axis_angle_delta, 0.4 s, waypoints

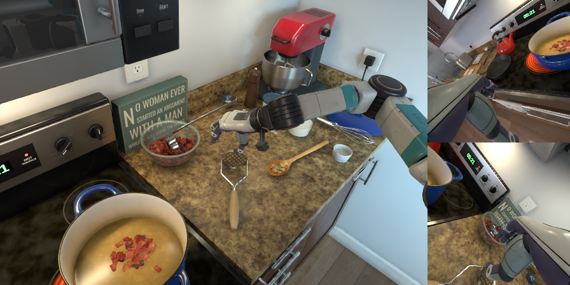R 464 -481 169, 12 -23 -97, 88 -43 21, 54, tips 15 13 122, 21 83 123, 4 82 123, -12 83 120, -28 84 106. L 499 147 235, 0 0 -100, -100 0 0, 93, tips 15 10 122, 21 -103 119, 4 -105 123, -13 -106 119, -28 -102 98. Camera 529 176 713, -4 -77 -63, -100 0 6

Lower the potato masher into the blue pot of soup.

right position: -3.6 14.3 -6.9; rotation: -0.29 0.53 0.80 27.2; gripper: 5.5; thumb: 0.0 0.0 0.0; index: 0.0 0.0 0.0; ring: 0.0 0.0 0.0; little: 0.0 0.0 0.0
left position: 0.0 0.0 0.0; rotation: -0.20 -0.58 -0.79 0.1
